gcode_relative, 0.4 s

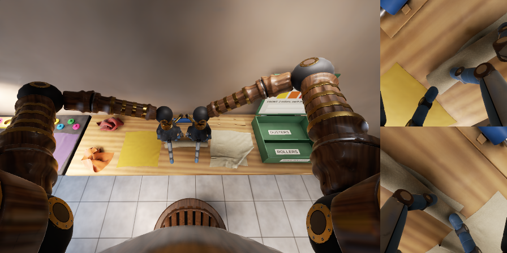R 561 -52 48, 9 0 -100, -11 -99 -1, 40, tips 0 -30 179, 146 0 157, 0 30 179, -146 0 158. L 552 119 59, 9 0 -100, 10 -99 1, 40, tips 0 30 179, 146 0 157, 0 -29 179, -146 0 157. Base. Head 0 56. Camera 109 0 871, 55 0 -83, 0 -100 0

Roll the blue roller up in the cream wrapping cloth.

T1 G91 G1 X0.0 Y0.0 Z0.0 A0.0 B0.0 C0.0 S40.6
T2 G91 G1 X-20.7 Y0.3 Z-4.7 A0.0 B0.0 C0.0 S39.9
